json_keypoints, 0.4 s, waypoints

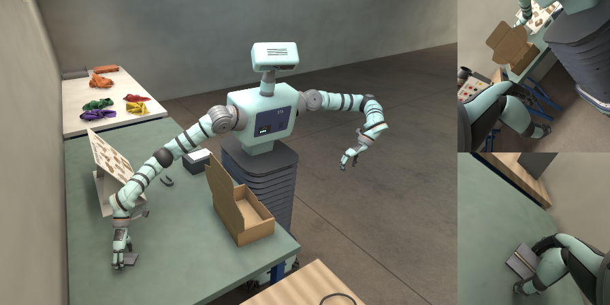R 320 -740 792, 1 0 -100, 87 -49 1, 64, tips 13 1 104, 18 78 105, 3 78 105. L 382 228 912, 0 0 -100, 1 100 0, 49, tips 13 -9 104, 17 -70 105, 3 -70 105. Base. Camera 1065 -653 1576, -79 35 -50, 43 90 -4
{"right": {"points": [319.1, -739.6, 911.5, 283.4, -719.1, 791.2, 356.4, -760.7, 791.8], "thumb": [12.7, 1.0, 104.3], "index": [18.1, 77.6, 104.9], "middle": [3.4, 77.5, 104.9]}, "left": {"points": [381.9, 227.8, 1032.5, 382.0, 262.0, 912.5, 381.4, 193.5, 912.5], "thumb": [12.6, -8.9, 104.0], "index": [17.4, -69.7, 105.3], "middle": [3.3, -70.3, 104.9]}, "base": [0.0, 0.0, 0.000]}

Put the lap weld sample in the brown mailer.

{"right": {"points": [319.5, -740.4, 911.3, 288.6, -722.5, 791.3, 350.7, -757.9, 791.3], "thumb": [12.7, 7.0, 104.3], "index": [18.1, 70.6, 104.9], "middle": [3.3, 72.6, 104.8]}, "left": {"points": [382.1, 227.3, 1032.5, 382.1, 261.6, 912.5, 381.5, 193.0, 912.6], "thumb": [12.6, -8.8, 103.9], "middle": [3.4, -71.0, 104.8]}, "base": [0.0, -0.1, 0.000]}
